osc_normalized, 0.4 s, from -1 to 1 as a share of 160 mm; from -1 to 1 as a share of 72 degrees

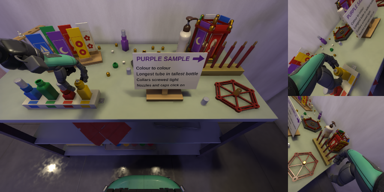R 538 -526 1051, -1 0 -100, 87 49 0, 38, tips 15 20 124, 23 73 125, 6 73 125, -10 40 66, -21 39 60. L 467 241 914, 0 0 -100, -89 45 0, 35, tips 16 -22 124, 24 -72 125, 6 -72 125, -10 -41 65, -22 -40 58. Base. Head 0 40. Camera 170 0 1219, 61 0 -79, 0 -100 0

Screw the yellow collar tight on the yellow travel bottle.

[0.000, 0.000, 0.000, 0.000, 0.000, 0.000, 0.20, 0.000, 0.000, 0.000, 0.000, 0.000, 0.000, 0.000, 0.000, 0.000, 0.000, 0.000, 0.000, 0.000, 0.000, 0.000, 0.001, -0.003, -0.002, -0.002, 0.003, 0.574, 0.26, 0.000, 0.000, 0.000, 0.000, 0.000, 0.000, 0.000, 0.000, 0.000, 0.000, 0.007, 0.002, 0.003, 0.008, 0.011, 0.000, 0.000, 0.000, 0.000, 0.000]
